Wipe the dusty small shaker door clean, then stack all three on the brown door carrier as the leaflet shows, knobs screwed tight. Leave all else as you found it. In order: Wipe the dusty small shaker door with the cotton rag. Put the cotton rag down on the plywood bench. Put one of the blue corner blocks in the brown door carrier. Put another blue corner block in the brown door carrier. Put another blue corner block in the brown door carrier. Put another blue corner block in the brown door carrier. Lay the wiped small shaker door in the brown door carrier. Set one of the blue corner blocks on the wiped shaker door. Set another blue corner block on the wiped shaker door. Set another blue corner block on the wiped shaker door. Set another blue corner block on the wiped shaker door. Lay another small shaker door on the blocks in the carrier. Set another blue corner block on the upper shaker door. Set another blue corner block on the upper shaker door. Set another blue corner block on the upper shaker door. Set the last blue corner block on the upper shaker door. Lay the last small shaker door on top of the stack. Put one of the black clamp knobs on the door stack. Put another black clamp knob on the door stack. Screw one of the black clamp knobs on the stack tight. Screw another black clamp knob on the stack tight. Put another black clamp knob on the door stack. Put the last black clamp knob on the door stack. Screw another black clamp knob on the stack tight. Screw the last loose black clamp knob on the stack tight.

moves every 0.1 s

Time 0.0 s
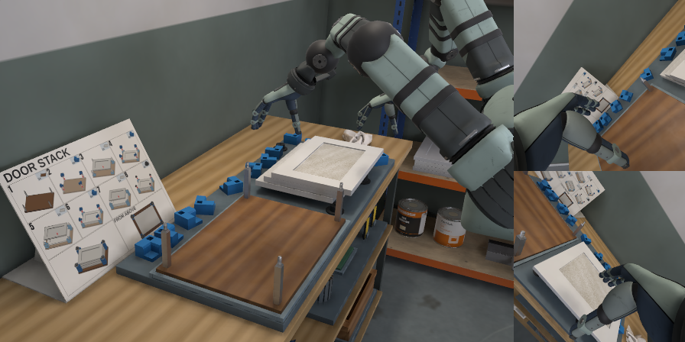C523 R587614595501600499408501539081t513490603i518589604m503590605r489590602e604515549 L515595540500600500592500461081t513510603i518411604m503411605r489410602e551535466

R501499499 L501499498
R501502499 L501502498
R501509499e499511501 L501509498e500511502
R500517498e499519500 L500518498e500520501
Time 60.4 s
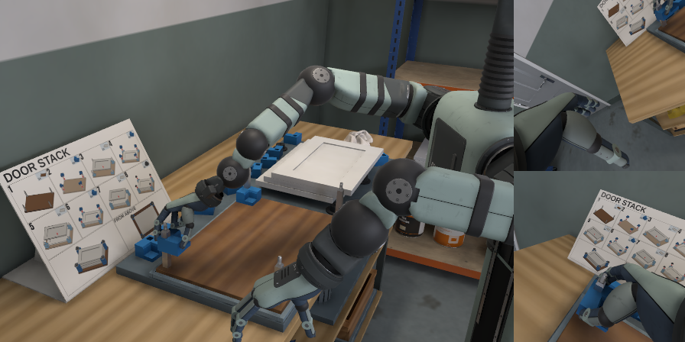C523 R460650496479587456409499541047t512510604i519569605m505569605r491536547e537572548 L512620396500600501600500497081t513510603i518411604m503411605r489410602e601566377

R501531501
R501524501t501519497i500491499m500491498
R501513500t500506500i500497500m500497500
Rt500499500i500501500m500501500
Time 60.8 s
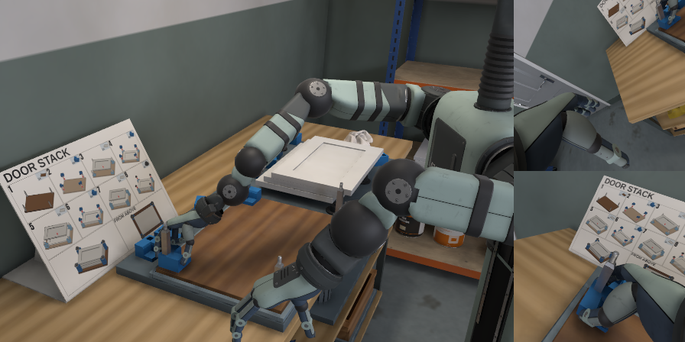C523 R460659496479587456409499541047t512509604i519569605m504569605r491536547e536579546 L512620396500600501600500497081t513510603i518411604m503411605r489410602e601566377

hold
Ri500501500m500501500
R501499501t501500500i500501500m500501500
Rt500497500i500503500m500503500
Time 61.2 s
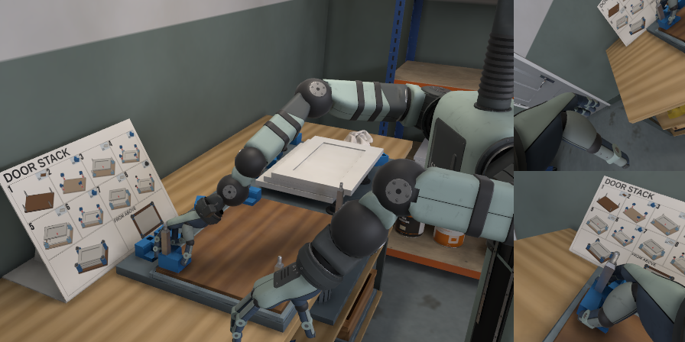C523 R460659496479587456409499541051t512507604i519571605m504571605r491536547e536579546 L512620396500600501600500497081t513510603i518411604m503411605r489410602e601566377

Rt501493500i500507500m500507500r500499502
Rr500499504
Rt500496500i500503500m501503500r500499504
Rt500499500i501500500r500499505
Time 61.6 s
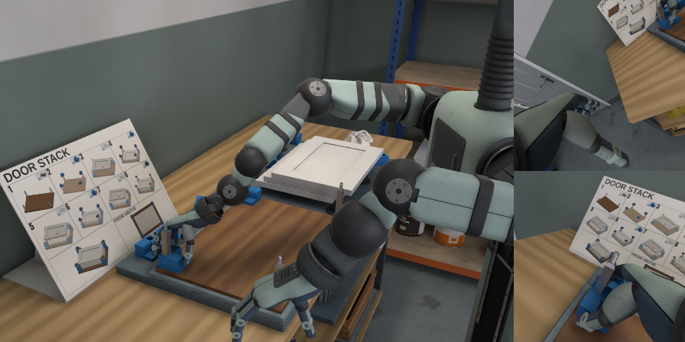C523 R459658496479587456409499541064t512501604i519577605m505577605r491535551e536579546 L512620396500600501600500497081t513510603i518411604m503411605r489410602e601566377

Rr500499504
Rt500501500r500499504
hold
hold
hold
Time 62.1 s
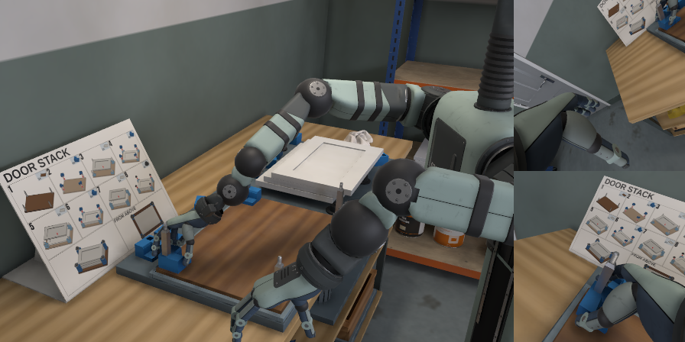C523 R459658496479587456409499541063t512502604i520577605m505577605r491534555e536579546 L512620396500600501600500497081t513510603i518411604m503411605r489410602e601566377

R501484501t500499500i500501500m500501500e500496505
R501469503t500498500i500502500m500502500e501485508
R499458514e504473513
R497458525e505473520
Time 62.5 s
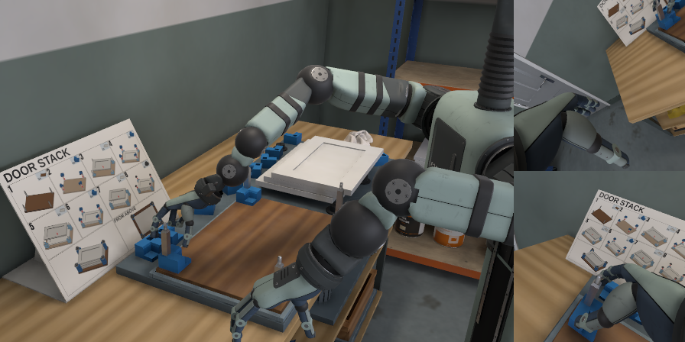C523 R459648498479587456409498541066t512500604i520578605m505578605r491534556e537572550 L512620396500600501600500497081t513510603i518411604m503411605r489410602e601566377

R493476540499499499500
R490499550
R488514554499499500500
R489520550499499500500
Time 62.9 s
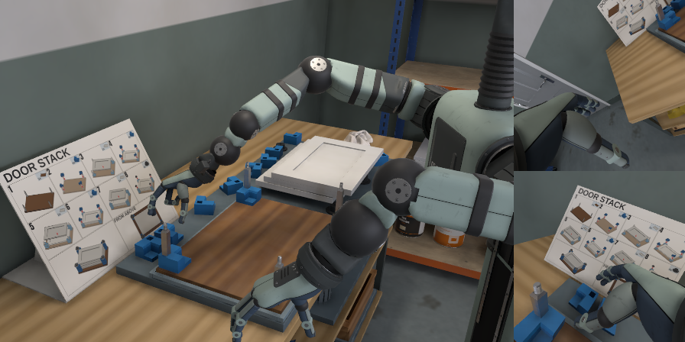C523 R454644517480587455408500540066t512500604i520579605m505579605r491534556e538569564 L512620396500600501600500497081t513510603i518411604m503411605r489410602e601566377

R493520538
R497517524
R499510511
R500504505
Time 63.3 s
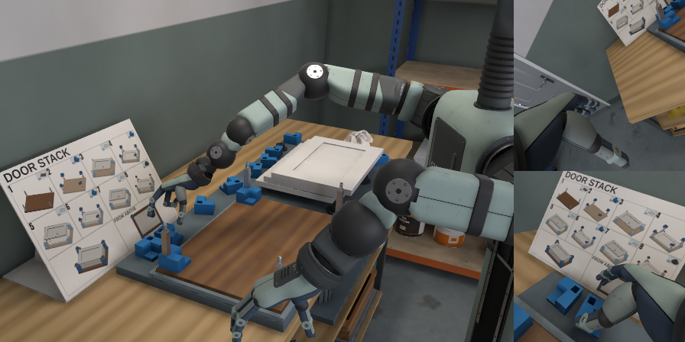C523 R451652528481587454408500539066t512500604i520579605m505579605r491534556e538574569 L512620396500600501600500497081t513510603i518411604m503411605r489410602e602566377

hold
hold
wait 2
R502508501
R501517501
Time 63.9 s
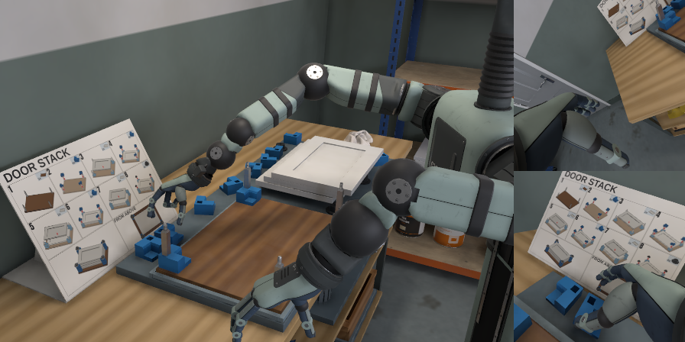C523 R451653528481587454408500539066t512500604i520579605m505579605r491534556e538575569 L512620396500600501600500497081t513510603i518411604m503411605r489410602e602566377

R501522501
R500521500
R501517501
R502513500
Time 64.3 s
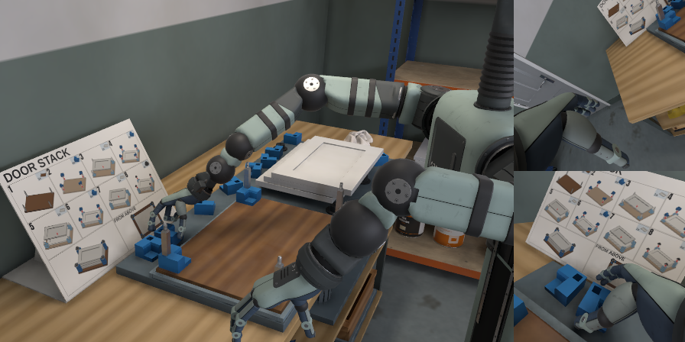C523 R451662528481587454408500539066t512500604i520579605m505579605r491534556e537582567 L512620396500600501600500497081t513510603i518411604m503411605r489410602e602566377

R501507501
R501502501
hold
Rt500502500i500497500m500498500
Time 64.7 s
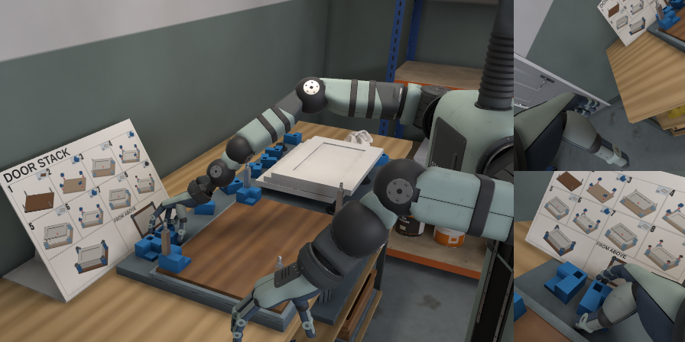C523 R451664528480587455408500539066t512500604i520579605m505579605r491534555e537583566 L512620396500600501600500497081t513510603i518411604m503411605r489410602e601566377

Rt500505500i500494500m500495500
Rt500505500
Rt500505500i500494500m500495500
Rt500505500i500494500m500495500
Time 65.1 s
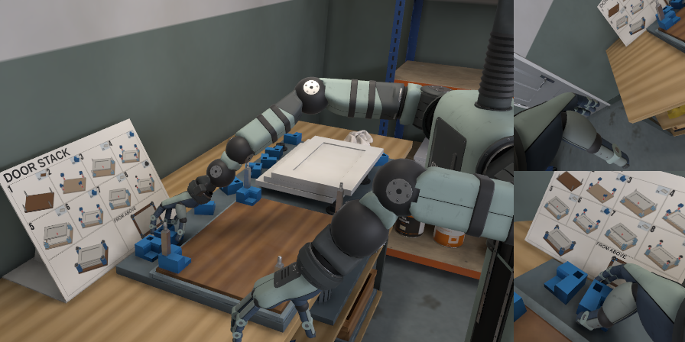C523 R451664528480587455408499539054t513505604i520571605m505573605r491534555e537583566 L512620396500600501600500497081t513510603i518411604m503411605r489410602e601566377

Rt500505500i500494500m500495500
Rt500505500i500498500m500495500
Rt500499500i499500500m500495500
Rt500505500i499497500m500498500
Rt501514499i499492500m500494499r500500498
Rt502523497i499489499m500491498
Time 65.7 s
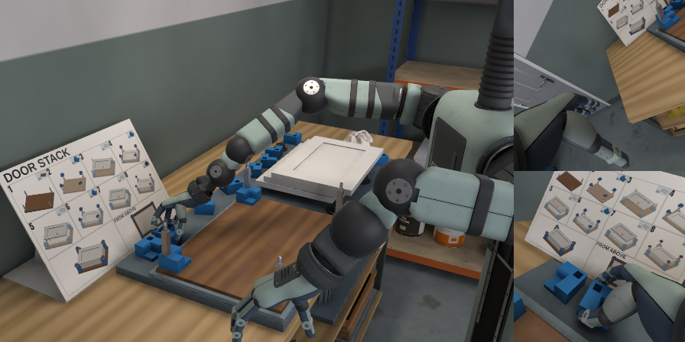C523 R451664528480587455408499539048t512508604i520569605m505569606r491534555e537583566 L512620396500600501600500497081t513510603i518411604m503411605r489410602e601566377

Rt502524496i499488498m500489497r500500497
Rt502525495i499487498m499488497
Rr500500498
R502500501r500500498
R502491501r500500498
R502481501
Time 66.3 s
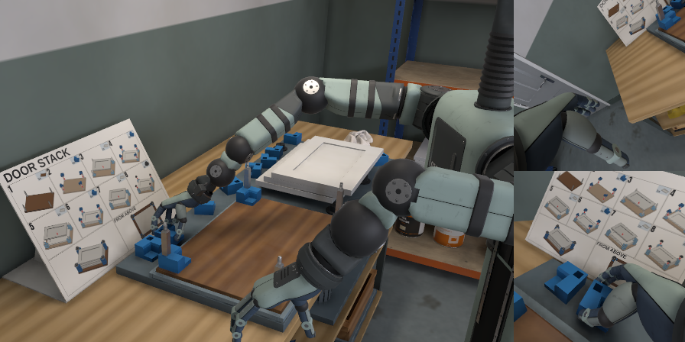C523 R451663528481587455408500539047t513509604i519568605m505568605r491534551e537582567 L512620396500600501600500497081t513510603i518411604m503411605r489410602e602566377

R501475501t501524496r500501498
R502478501
R502487501
R501494501r500501498
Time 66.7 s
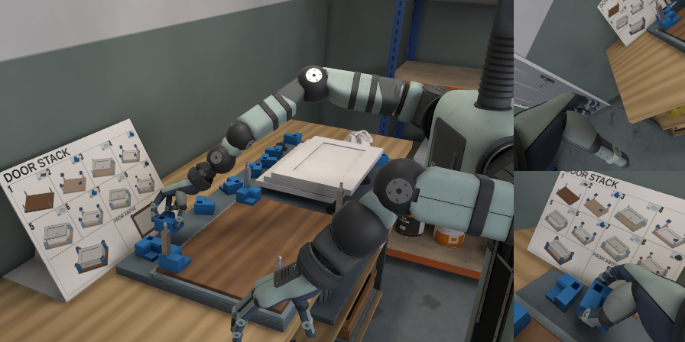C523 R451655528480587454408500539047t512509604i519568605m505568605r491535549e538576569 L512619396500600501600500497081t513510603i518411604m503411605r489410602e602566377

hold
hold
hold
R504482498500498500500
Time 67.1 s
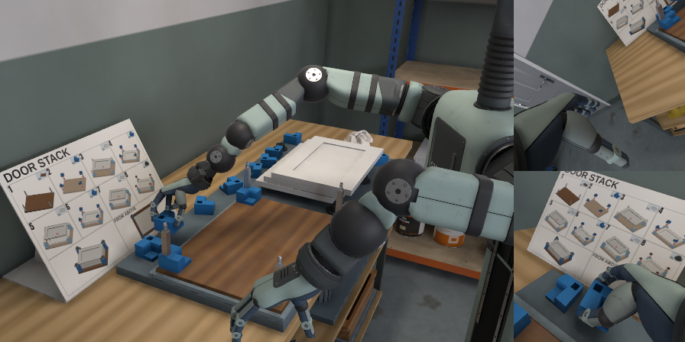C523 R451654528481587454408500539047t512509604i519568605m505568605r491536547e538576569 L512620396500600501600500497081t513510603i518411604m503411605r489410602e602566377

R509465494500495500500
R522462482500486500500
R535468470500477500500e511478517
R542478463500472500500e510484515
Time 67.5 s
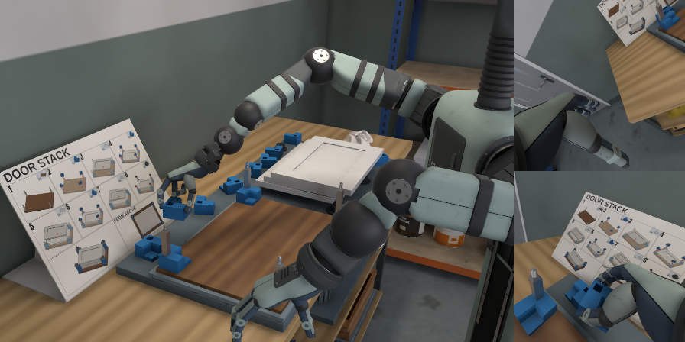C523 R458642523487587452403500525047t512509604i519568605m505568605r491536547e542565574 L512620396500600501600500497081t513510603i518411604m503411605r489410602e602566377

R544486460500469500500
R545490458500468500500
R545491458500468500500
R545491457500468500500
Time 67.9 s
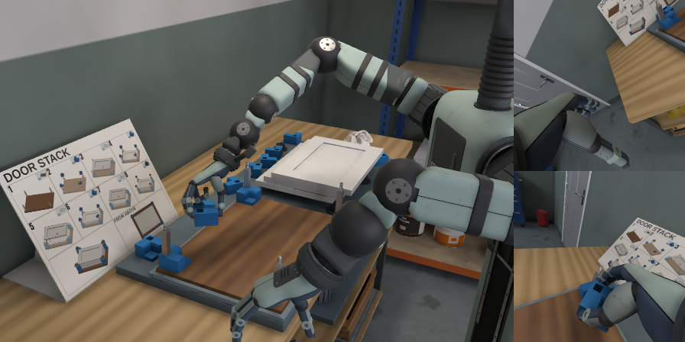C523 R478635506509587451402499480047t512509604i519568605m505568605r491536547e544559576 L512620396500600501600500497081t513510603i518411604m503411605r489410602e601566377

R545491457500469499500
R545491457500469499500
R546491457500469500500
R545491458500469500500
